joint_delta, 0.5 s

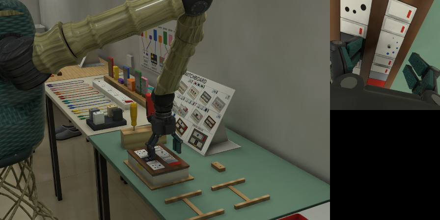R joints 119 35 24 123 -95 -38 0, 572 -233 69, 1 0 -100, 98 -22 1, 97. Torso joints 834. Base. Camera -431 -1473 789, 60 73 -32, 77 -64 -2

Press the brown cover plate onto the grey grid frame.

R509501500504509497494501 B500500500
